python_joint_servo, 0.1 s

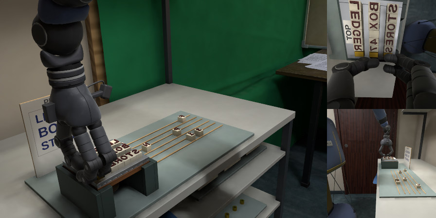R joints 135 1 -125 110 -44 32 11, 624 134 100, -1 -2 -100, -99 -12 2, 9, tips 0 -17 159, 15 15 160, -15 15 161. Torso joints 555. Base. Camera 125 316 421, 74 -56 -37, -62 -79 -5
arm.servo_j([2.349, 0.014, -2.189, 1.920, -0.773, 0.566, 0.185])
arm.gripper.move(0.009)
arm.move_thumb(0.000, -0.017, 0.159)
arm.move_index(0.015, 0.015, 0.160)
arm.move_middle(-0.015, 0.015, 0.161)
torso.move(0.555)
base.move(0.000, 0.000, 0.000)

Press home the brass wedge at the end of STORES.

arm.servo_j([2.359, 0.028, -2.178, 1.926, -0.774, 0.564, 0.184])
arm.gripper.move(0.012)
arm.move_index(0.015, 0.020, 0.168)
arm.move_middle(-0.015, 0.015, 0.160)
